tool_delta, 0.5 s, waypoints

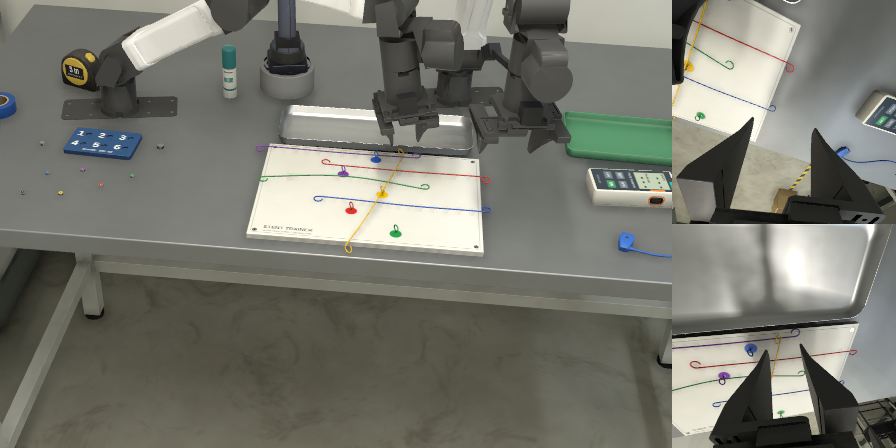R 141 863 1393, 15 99 -8, 98 -15 11, 40. L 282 804 1280, -2 100 -5, 99 3 10, 75. Camera 1714, 2 60 80, 100 -3 0

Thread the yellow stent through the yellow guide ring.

R476476448498498500500 L500500500
